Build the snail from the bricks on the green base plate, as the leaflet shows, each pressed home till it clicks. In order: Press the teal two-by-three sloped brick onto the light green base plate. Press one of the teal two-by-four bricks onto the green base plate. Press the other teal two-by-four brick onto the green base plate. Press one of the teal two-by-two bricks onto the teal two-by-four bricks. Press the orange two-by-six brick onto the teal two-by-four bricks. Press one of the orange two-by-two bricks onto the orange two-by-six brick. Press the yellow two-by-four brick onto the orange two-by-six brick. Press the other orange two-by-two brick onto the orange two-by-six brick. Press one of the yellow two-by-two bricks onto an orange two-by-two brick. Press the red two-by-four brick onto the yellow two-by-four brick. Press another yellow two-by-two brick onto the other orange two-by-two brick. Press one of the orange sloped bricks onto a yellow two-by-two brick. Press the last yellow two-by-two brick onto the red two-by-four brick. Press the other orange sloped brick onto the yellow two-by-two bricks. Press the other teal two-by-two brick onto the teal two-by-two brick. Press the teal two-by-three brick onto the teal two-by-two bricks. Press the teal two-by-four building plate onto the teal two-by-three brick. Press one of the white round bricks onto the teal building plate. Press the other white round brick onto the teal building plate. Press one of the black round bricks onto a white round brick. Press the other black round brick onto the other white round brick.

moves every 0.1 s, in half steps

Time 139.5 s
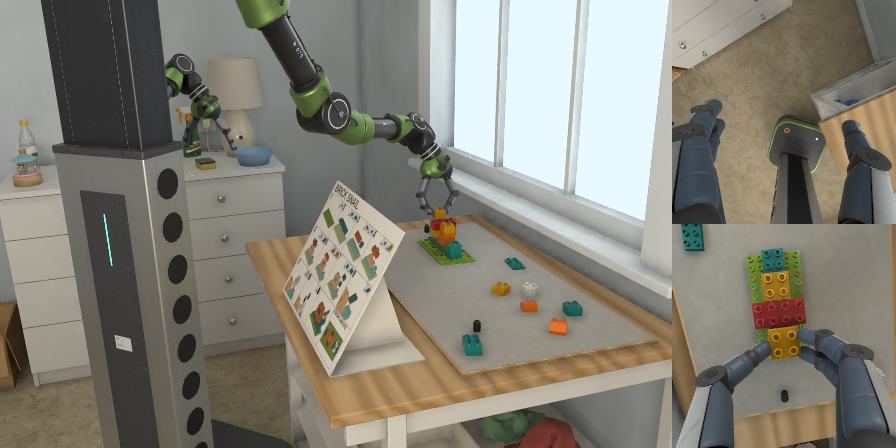C518 R568630683500595469402495482025t500480644i512522646m488522646e492553637 L403588739500598521596506473126t500575645i512426647m488426647e361568657

R503516499
R500520496
R498520495500500500500
R500514496
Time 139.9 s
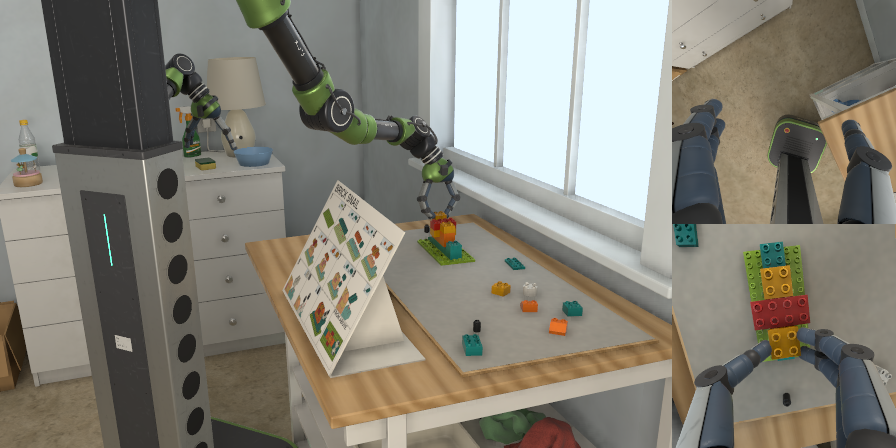C518 R568633683499595469402494484025t500480644i512522646m488522646e494552638 L403588739500598521596506473126t500575645i512426647m488426647e361568657

R500510496
hold
R498502499
R497500501
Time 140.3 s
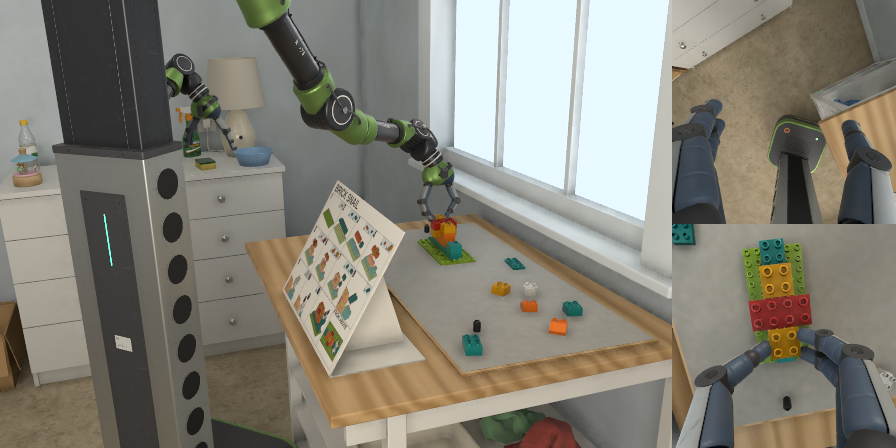C518 R568635683499595469402494484025t500480644i512522646m488522646e495552639 L403588739500598521596506473126t500575645i512426647m488426647e361568656

R496502500
R496508498
R495514496
R494522495
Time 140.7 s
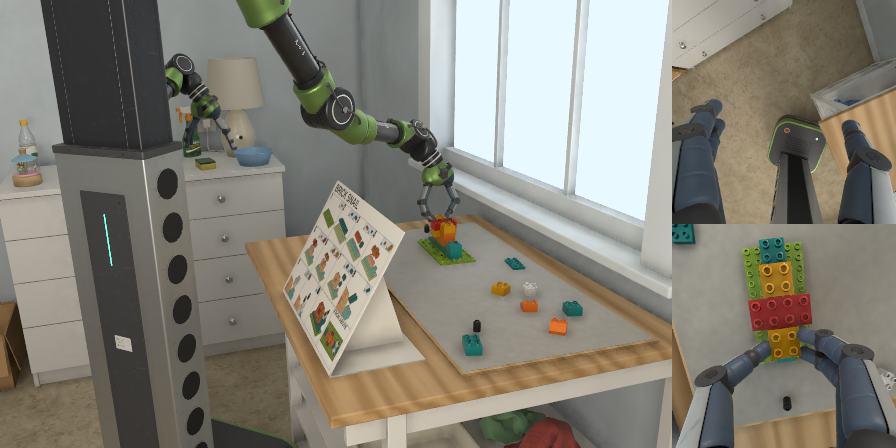C518 R568635683500595469402494483025t500480644i512522646m488522646e495551639 L403588739500598521596506473126t500575645i512426647m488426647e361568657

R493528492
R493526492
Rt500524489i500480493
hold
